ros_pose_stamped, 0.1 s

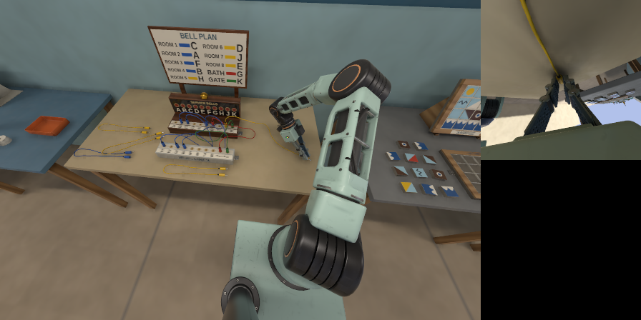R 488 -123 25, -33 -61 -72, 88 -47 0, 13. Base. Camera -10 144 687, 54 7 -84, 13 -99 0
pose: {position: {x: 0.4883, y: -0.1225, z: 0.0248}, orientation: {x: 0.795, y: 0.479, z: -0.319, w: 0.190}}
gripper: {position: 0.0127}
base: {forward: 0.0000, left: 0.0000, turn_left: 0.000}

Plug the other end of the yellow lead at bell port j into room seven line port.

pose: {position: {x: 0.4883, y: -0.1220, z: 0.0299}, orientation: {x: 0.795, y: 0.479, z: -0.319, w: 0.190}}
gripper: {position: 0.0000}
base: {forward: 0.0000, left: -0.0001, turn_left: 0.000}
